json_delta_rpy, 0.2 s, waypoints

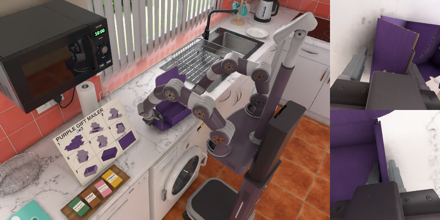R 501 -93 940, 49 -11 -86, -1 -99 13, 19. L 502 201 952, 6 -50 -86, -2 -86 50, 72. Base. Camera -305 1007 2137, 49 -54 -69, -72 -69 2

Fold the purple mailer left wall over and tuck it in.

{"right": {"position": {"x": 0.1, "y": -0.5, "z": -3.7}, "rotation": {"roll": -1.0, "pitch": -0.1, "yaw": -0.1}, "grip": 0.16}, "left": {"position": {"x": 0.6, "y": 0.0, "z": -0.8}, "rotation": {"roll": 0.2, "pitch": -0.1, "yaw": -0.3}}, "base": {"forward": 0.1, "left": 0.1, "turn_left": 0.0}}
